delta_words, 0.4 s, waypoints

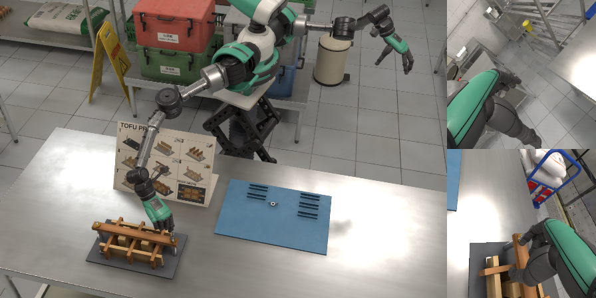R -207 1392 1057, 1 100 1, 68 0 -73, 28, tips 15 16 125, 16 75 125, 6 43 74, -10 40 66, -22 39 59. L 675 1055 1584, 0 100 0, -87 0 49, 96, tips 15 12 123, 21 -106 124, 4 -106 125, -13 -107 122, -28 -104 102. Base. Camera 2330, 0 69 72, 100 -1 0

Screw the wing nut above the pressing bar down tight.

R right 9 up 9 near 14 ccw 3 close 11t501509499i500492499m500500500r500500500l500500500 L right 0
